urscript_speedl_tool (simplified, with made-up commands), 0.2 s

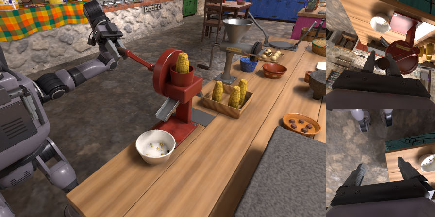R -387 315 392, 0 100 0, 61 0 79, 94. L -160 259 726, 52 67 -54, 60 16 78, 31. Camera 1445, -1 57 82, 100 1 0

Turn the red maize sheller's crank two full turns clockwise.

right: speedl(in_tool([0.000, 0.000, 0.000, 0.00, 0.00, 0.00]), a=5)
right: rq_move(0)
left: speedl(in_tool([0.171, -0.024, 0.160, 0.00, -0.02, -0.01]), a=5)
left: rq_move(255)
